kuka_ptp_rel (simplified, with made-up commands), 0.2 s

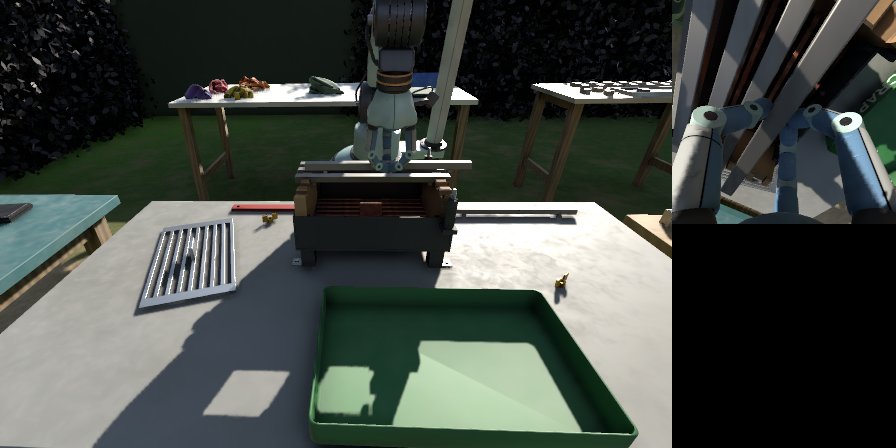R joints 10 2 108 2 67 -3, 359 -66 207, -14 2 -99, 98 -14 -14, 12, tips 0 -21 146, 6 9 141, -5 9 141. Torso joints 163. Base. Camera 996 -228 451, -86 8 -50, 10 99 -2

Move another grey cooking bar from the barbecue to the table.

PTP_REL {A1 -5.81, A2 -2.54, A3 1.03, A4 -0.31, A5 1.34, A6 5.96}
GRIP(0.0)
